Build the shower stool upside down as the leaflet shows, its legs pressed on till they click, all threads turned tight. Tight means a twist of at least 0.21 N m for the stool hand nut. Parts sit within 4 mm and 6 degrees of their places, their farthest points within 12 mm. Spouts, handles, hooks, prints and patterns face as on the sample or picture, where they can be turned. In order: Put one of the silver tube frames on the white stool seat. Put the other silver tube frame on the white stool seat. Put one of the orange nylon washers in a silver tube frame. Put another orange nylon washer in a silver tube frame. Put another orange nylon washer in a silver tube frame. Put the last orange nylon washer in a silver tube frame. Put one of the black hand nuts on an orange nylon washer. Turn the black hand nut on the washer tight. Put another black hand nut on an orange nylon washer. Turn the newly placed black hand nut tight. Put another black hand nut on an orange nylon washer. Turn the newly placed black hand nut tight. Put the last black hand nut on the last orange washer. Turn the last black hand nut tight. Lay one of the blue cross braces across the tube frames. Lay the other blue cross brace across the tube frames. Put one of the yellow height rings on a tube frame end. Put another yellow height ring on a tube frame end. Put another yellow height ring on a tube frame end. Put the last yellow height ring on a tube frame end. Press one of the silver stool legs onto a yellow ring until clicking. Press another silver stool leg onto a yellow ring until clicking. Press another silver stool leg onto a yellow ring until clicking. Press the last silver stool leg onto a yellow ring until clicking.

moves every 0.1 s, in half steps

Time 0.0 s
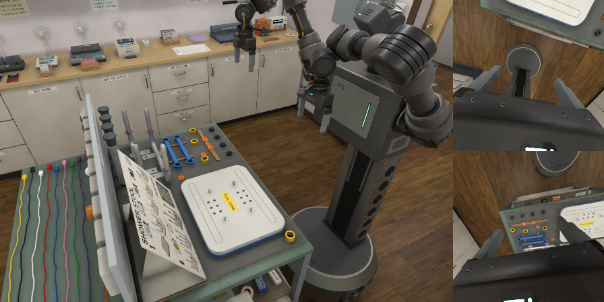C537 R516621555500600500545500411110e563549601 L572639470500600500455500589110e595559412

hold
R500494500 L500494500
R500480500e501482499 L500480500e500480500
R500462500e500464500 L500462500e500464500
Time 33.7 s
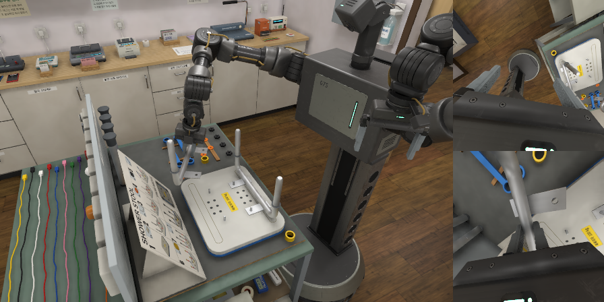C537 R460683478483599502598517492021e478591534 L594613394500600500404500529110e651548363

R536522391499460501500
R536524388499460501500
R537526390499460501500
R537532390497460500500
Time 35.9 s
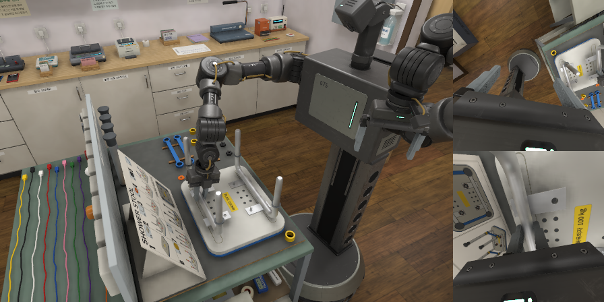C537 R472703440484598493590518541021e484606499 L594613394500600500404500529110e651549363

R499508501
R500510500
R500510500
R501510501
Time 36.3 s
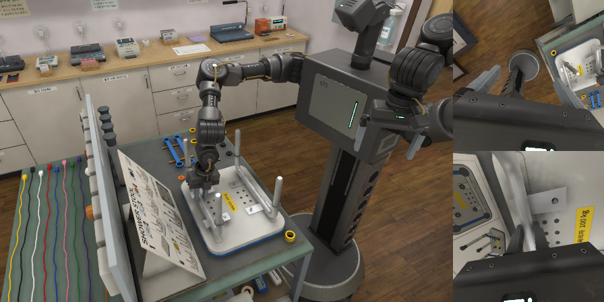C537 R472705440484598493590518541021e484608499 L594613394500600500404500529110e651549363

R501510501
R501510501
R500510500
R500510500
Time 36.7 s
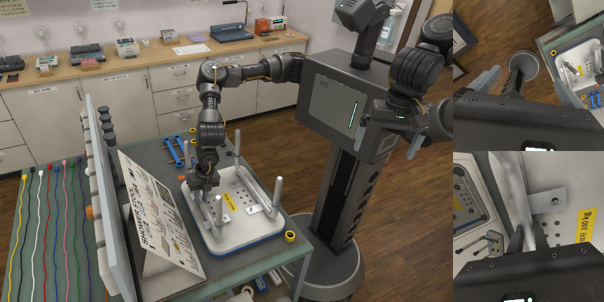C537 R472707440484598493590518540021e484609498 L594613394500600500404500529110e651549363

R500510500
hold
hold
R501502501500500500511
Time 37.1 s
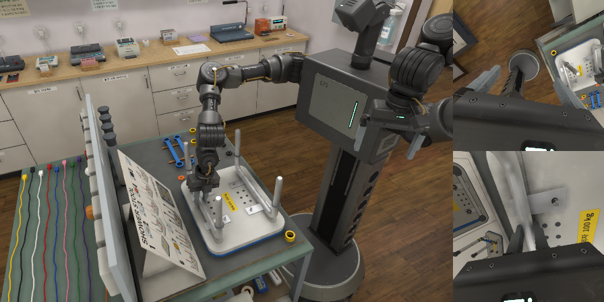C537 R472708440484598493590518541021e484610498 L594613394500600500404500529110e651549363

hold
hold
hold
R500496500
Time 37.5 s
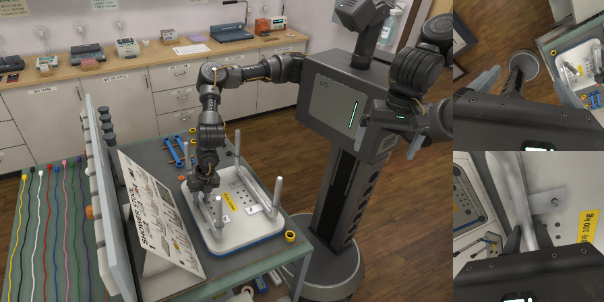C537 R472709440484598493590518541032e484611498 L594613394500600500404500529110e651549363

R504472501
R510444507500502500509
R518416522501504499500e497436524
R524404539501508496500e493426543
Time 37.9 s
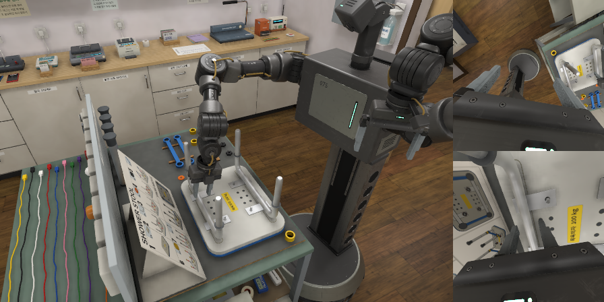C537 R474697443484599493590517539041e483604501 L594613394500600500404500529110e651549363

R528414567503510494500e487434564
R530438591503512494500e482452581
R524464612503512494500e479468596
R517484623504512493500
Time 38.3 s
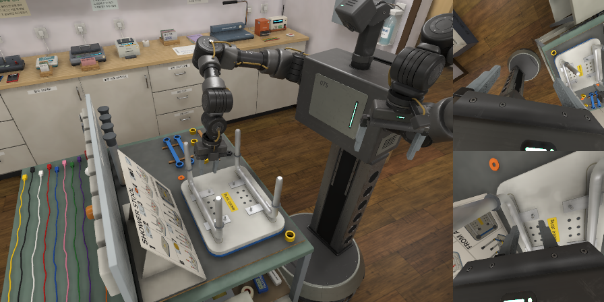C537 R479685460487599496594514532041e480593516 L594613394500600500404500529110e651548363

R509500626503512491500
R504510624501512493500
R502516624503512494500
R500520623503512494500e498512613
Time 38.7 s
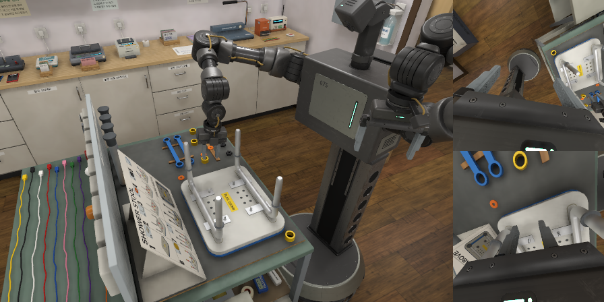C537 R480687485491600497597509524041e477594539 L594613394500600500404500529110e651548363

R496522622503512494500
R494524620501512493500
R493528622501510493500
R493530619503510494500
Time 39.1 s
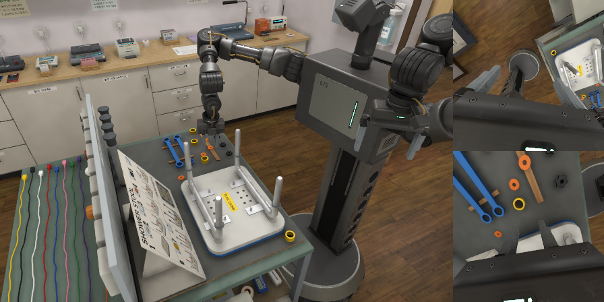C537 R479692509495600498598505517041e479599563 L594613394500600500404500529110e651549363

R494534618503512494500
R493536616503512494500e538530603
R494544606501512496500
R495548591501510496500
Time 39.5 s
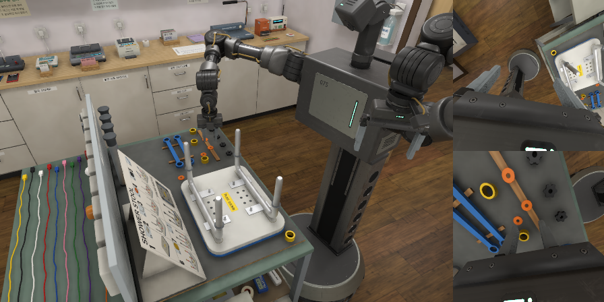C537 R478700531499600500600501509041e486605583 L594613394500600500404500529110e651548363

R498554558501506496500
R497550527
R499532504
hold
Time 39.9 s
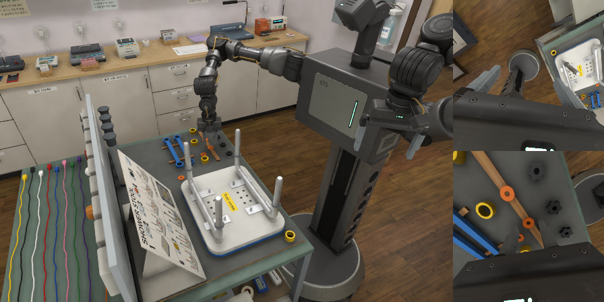C537 R477709536500600500600500507041e489611589 L594613394500600500404500529110e651548363

hold
hold
hold
R500514497500502500500
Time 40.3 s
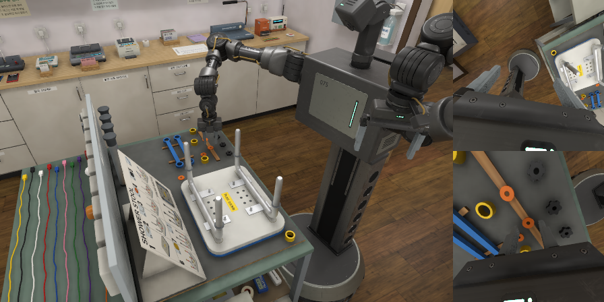C537 R478708536500600500600500507041e489611588 L594613394500600500404500529110e651548363

R500528494e494520492
R500536494e494526495
R499532499e496520493
R500520500
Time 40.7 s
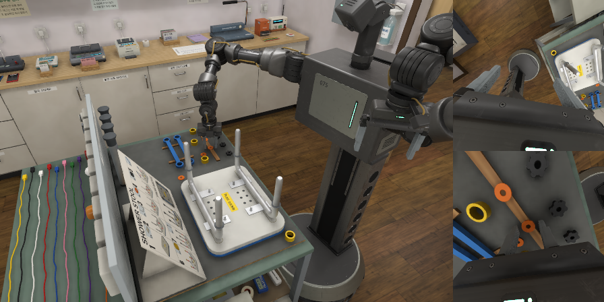C537 R477715536500600500600500506041e487615587 L594613394500600500404500529110e651548363

hold
hold
R500498500500500500460
hold
hold
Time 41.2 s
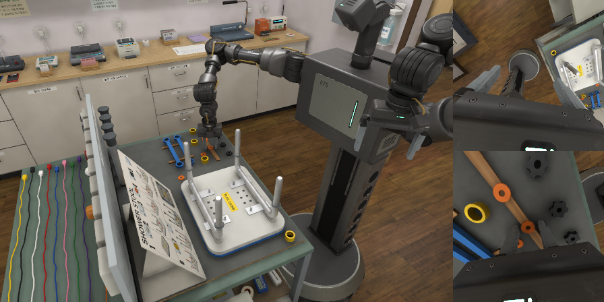C537 R478715535500600500600500506033e487615587 L594613394500600500404500529110e651548363

hold
hold
hold
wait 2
R501476499
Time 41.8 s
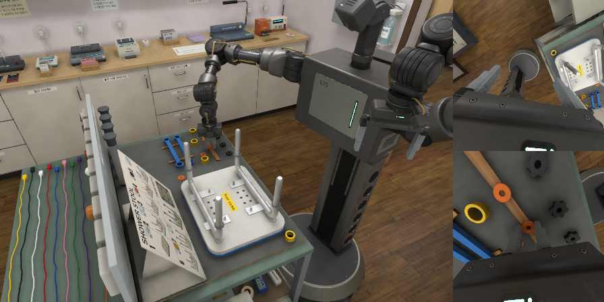C537 R478715536500600500600500506025e487615587 L594613394500600500404500529110e651548363

R501452490
R502432463
R502426436
R504426411
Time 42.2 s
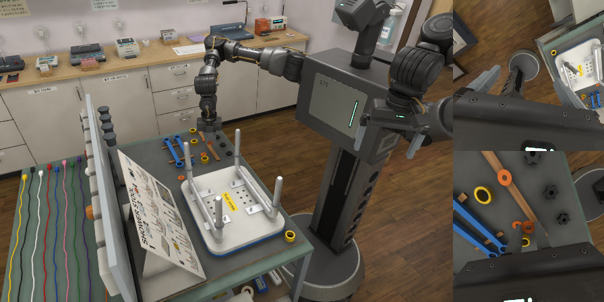C537 R478702527500600500600500506025e486610584 L594613394500600500404500529110e651548363

R504432399e464452415
R506438394e467450404
R506440394e475438398
R509444391e482438393
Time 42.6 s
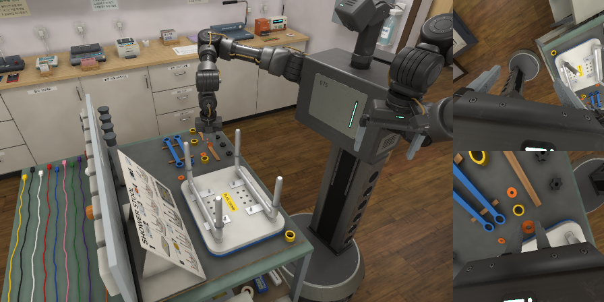C537 R479690506500600500600500506025e479600565 L594613394500600500404500529110e651548363

R512446388e488448393
R517454385e492462394
R524464383e497470388
R534474387e503476388
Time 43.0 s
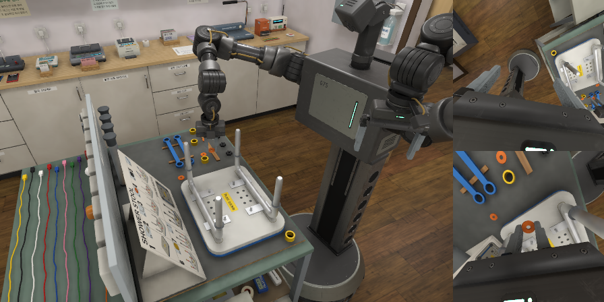C537 R483681484500600501600500506025e478591543 L594613394500600500404500529110e651548363

R541482388e509482388
R551494392
R558506393
R569518400
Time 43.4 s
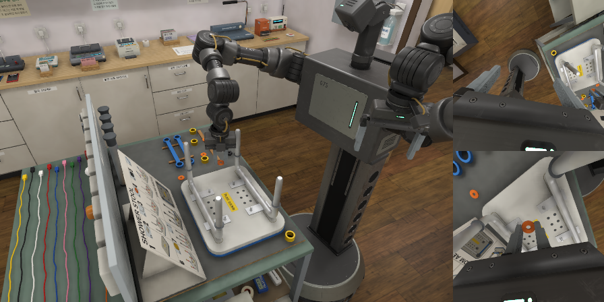C537 R493680462500600501600500506025e480589520 L594613394500600500404500529110e651548363

R572526405
R576534410e530520397
R576538412
R576544415
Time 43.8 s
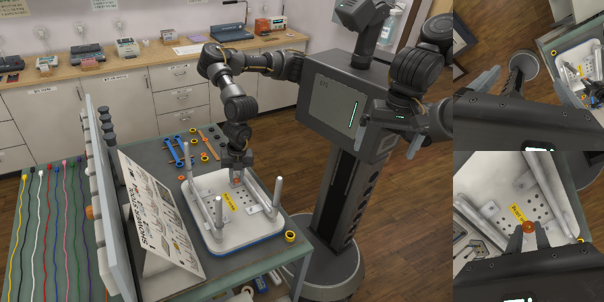C537 R508687444500600501600500506025e486594499 L594613394500600500404500529110e651548363

R574548418
R561554431
R545554449
R525546474
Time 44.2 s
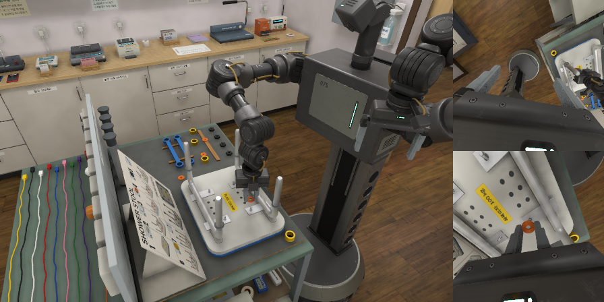C537 R519698432500600501600500506025e494603482 L594613394500600500404500529110e651548363

R508534491
R500526500
R499522501
R500516500
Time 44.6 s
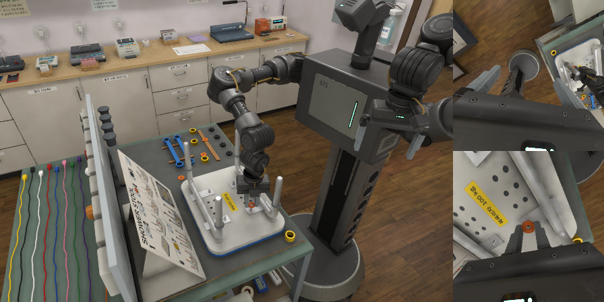C537 R519703431500600500600500506025e495607480 L594613394500600500404500529110e651548363

hold
R500502500
hold
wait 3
R500502500
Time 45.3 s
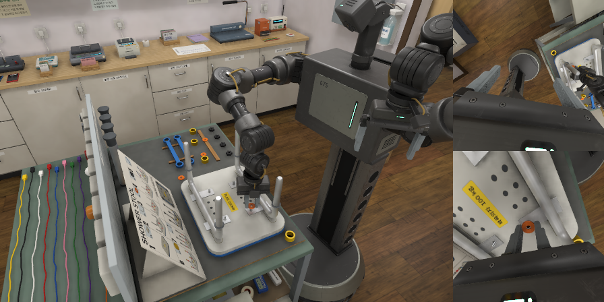C537 R519704431500600500600500506025e495608480 L594613394500600500404500529110e651548363

R500504500
R499508499
R499510499
R500512500
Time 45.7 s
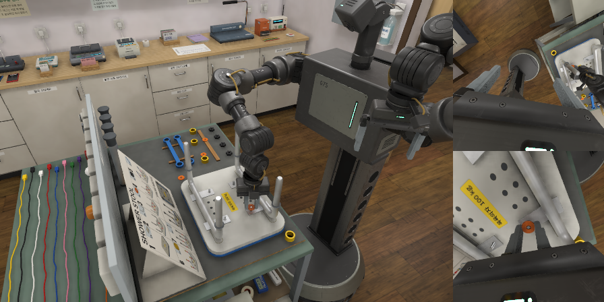C537 R519705431500600500600500506025e495609480 L594613394500600500404500529110e651548363

R501512501e504500496
R500510500e504502496
R500510500e503506497
R500510500
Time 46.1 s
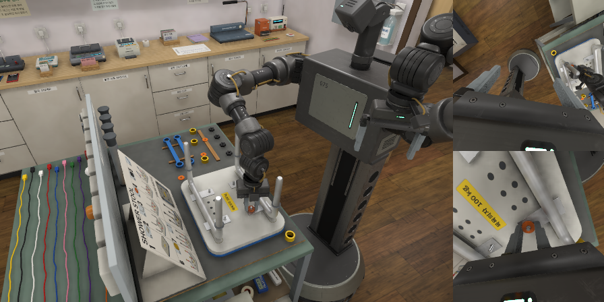C537 R519707431500600500600500506025e495610480 L594613394500600500404500529110e651549364

R500512500
R500508500
hold
hold
R499500501499500501511
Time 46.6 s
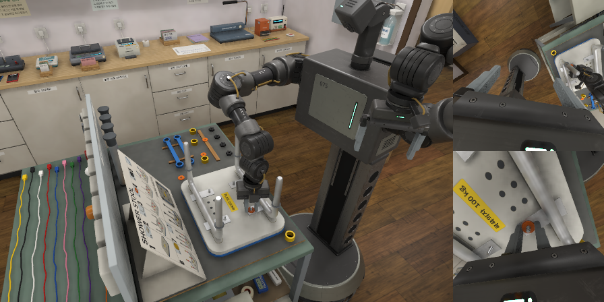C537 R519709431500600500600500506025e495611479 L594613394500600500404500529110e651549364

hold
hold
hold
R500496500
